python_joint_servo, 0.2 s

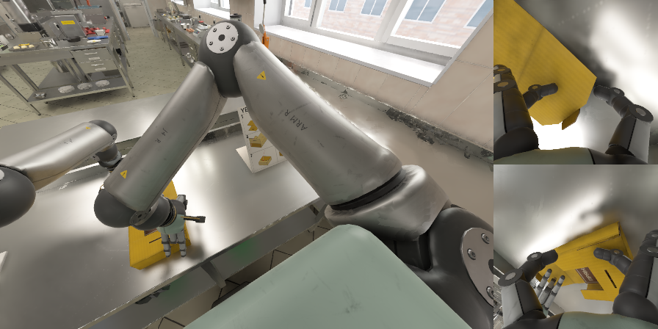R joints 115 -9 -117 112 -67 -2 57, 437 39 70, 33 -11 -94, -82 47 -34, 52, tips 0 -36 131, 23 101 130, 0 34 133, -23 102 129. L joints 93 6 -127 39 -71 37 -20, 665 168 11, -13 -7 -99, 82 55 -15, 52, tips 0 36 132, 23 -98 133, 0 -34 133, -23 -103 129. Torso joints 729. Base. Camera 125 -38 604, 59 -32 -74, -48 -88 0
right.servo_j([2.009, -0.157, -2.047, 1.955, -1.170, -0.033, 0.993])
right.gripper.move(0.052)
right.move_thumb(0.000, -0.036, 0.131)
right.move_index(0.023, 0.101, 0.130)
right.move_middle(0.000, 0.034, 0.133)
right.move_ring(-0.023, 0.102, 0.129)
left.servo_j([1.618, 0.106, -2.214, 0.682, -1.239, 0.646, -0.348])
left.gripper.move(0.052)
left.move_thumb(0.000, 0.036, 0.132)
left.move_index(0.023, -0.098, 0.133)
left.move_middle(0.000, -0.034, 0.133)
left.move_ring(-0.023, -0.103, 0.129)
torso.move(0.729)
base.move(0.000, 0.000, 0.000)

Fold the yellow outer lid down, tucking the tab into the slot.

right.servo_j([2.002, -0.171, -2.058, 1.950, -1.173, -0.045, 1.003])
right.gripper.move(0.060)
right.move_thumb(0.000, -0.036, 0.132)
right.move_index(0.023, 0.103, 0.129)
right.move_middle(0.000, 0.042, 0.136)
right.move_ring(-0.023, 0.102, 0.130)
left.servo_j([1.622, 0.138, -2.171, 0.745, -1.240, 0.598, -0.322])
left.move_index(0.023, -0.104, 0.127)
